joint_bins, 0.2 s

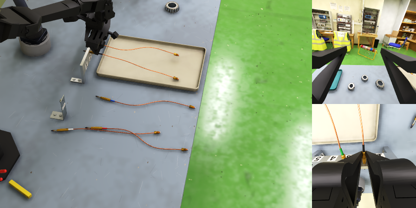R joints 65 29 77 8 79 -123, 236 -35 79, -16 -1 -99, 10 -99 0, 7. L joints 90 -87 164 -90 91 -100, 264 476 270, 100 2 0, 2 -100 5, 66. Camera 757 -1155 1169, -19 65 -74, 95 30 2

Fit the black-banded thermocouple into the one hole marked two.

129 128 128 129 128 126 0 128 128 128 128 128 128 255
